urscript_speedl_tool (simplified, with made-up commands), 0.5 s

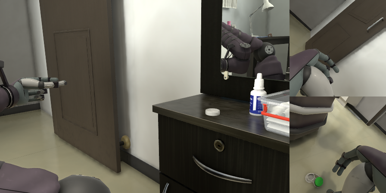R -254 678 619, -3 100 -1, -91 -3 41, 40, tips 15 15 139, 23 70 141, 6 70 141, -9 32 70, -22 32 63. L -277 123 821, 83 0 56, 56 0 -83, 47, tips 15 2 139, 15 -85 141, 7 -35 80, -9 -32 70, -22 -32 62. Camera 789, -1 21 98, 100 4 0

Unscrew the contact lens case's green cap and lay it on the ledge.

right: speedl(in_tool([0.007, 0.021, 0.073, 0.00, 0.01, -0.24]), a=5)
right: rq_move(165)
right: set_thumb([0.000, 0.000, 0.000])
right: set_index([0.000, 0.000, 0.000])
right: set_middle([0.000, 0.000, 0.000])
right: set_ring([0.000, 0.000, 0.000])
right: set_little([0.000, 0.000, 0.000])
left: speedl(in_tool([0.000, 0.000, 0.000, 0.00, 0.00, 0.00]), a=5)
left: rq_move(150)
left: set_thumb([0.000, 0.000, 0.000])
left: set_index([0.000, 0.000, 0.000])
left: set_middle([0.000, 0.000, 0.000])
left: set_ring([0.000, 0.000, 0.000])
left: set_little([0.000, 0.000, 0.000])
